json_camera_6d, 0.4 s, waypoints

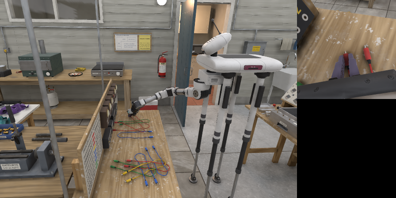R -193 171 1892, -39 51 76, 82 -18 55, 12. Base. Camera 889, 1 -93 -37
{"arm": {"position": [-0.193, 0.171, 1.892], "rotation": [-0.422, -0.838, 0.347, 0.816, -0.184, 0.548], "gripper": 0.012}, "base": [0.000, 0.000, 0.000]}

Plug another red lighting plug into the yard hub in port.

{"arm": {"position": [-0.218, 0.101, 1.857], "rotation": [-0.598, -0.778, 0.192, 0.594, -0.270, 0.758], "gripper": 0.000}, "base": [0.000, 0.000, 0.000]}
